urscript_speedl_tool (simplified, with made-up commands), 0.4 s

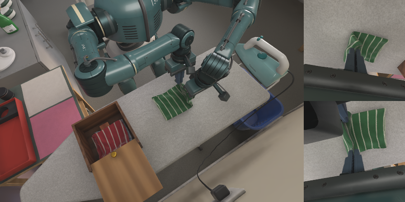R 80 592 387, 3 99 -16, -86 -5 -50, 3. L 128 590 319, -13 99 11, -86 -6 -50, 3. Base. Camera 813, -5 90 44, 100 6 0

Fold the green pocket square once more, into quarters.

right: speedl(in_tool([-0.001, 0.007, 0.000, 0.01, 0.00, 0.02]), a=5)
right: rq_move(255)
left: speedl(in_tool([0.000, 0.006, -0.001, 0.00, 0.00, 0.00]), a=5)
left: rq_move(243)
set_base([0.000, 0.000, 0.000])
